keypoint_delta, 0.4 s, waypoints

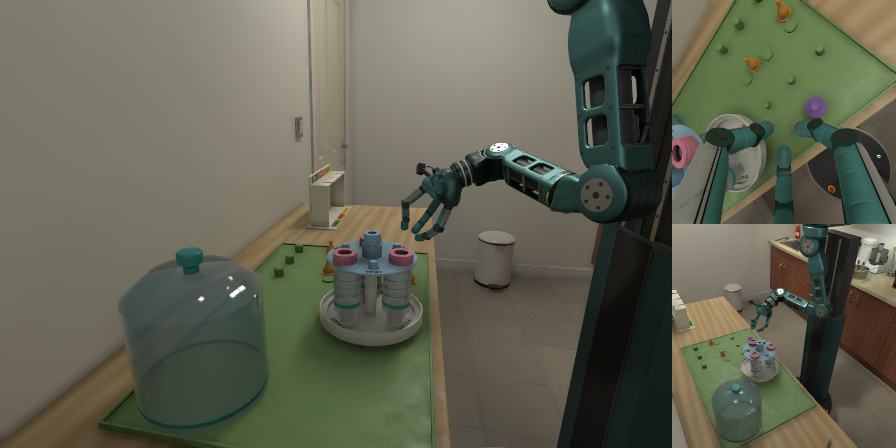R 183 282 863, -50 86 10, 86 50 6, 29, tips 0 -23 152, 20 11 153, -20 11 153. Base. Camera 421, 0 30 96, 100 1 0

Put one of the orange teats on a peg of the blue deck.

R515565511482484490485496480t500500500i500500500m499500500 B500500500
